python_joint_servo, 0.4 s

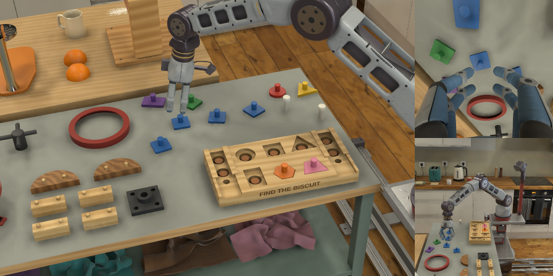R joints 47 50 65 7 57 -124, 820 -526 81, 17 -4 -98, 27 96 1, 34, tips 18 -25 146, 18 25 147, -18 25 146, -18 -25 146. Torso joints 383. Base. Camera 1068 931 1126, -17 -76 -62, -97 26 -5
arm.servo_j([0.816, 0.866, 1.132, 0.115, 0.998, -2.170])
arm.gripper.move(0.034)
arm.move_thumb(0.018, -0.025, 0.146)
arm.move_index(0.018, 0.025, 0.147)
arm.move_middle(-0.018, 0.025, 0.146)
arm.move_ring(-0.018, -0.025, 0.146)
torso.move(0.383)
base.move(0.000, 0.000, 0.000)

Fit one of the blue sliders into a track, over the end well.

arm.servo_j([0.820, 0.923, 1.086, 0.121, 0.982, -2.213])
arm.move_thumb(0.018, -0.026, 0.146)
arm.move_middle(-0.018, 0.025, 0.147)
arm.move_ring(-0.018, -0.024, 0.146)
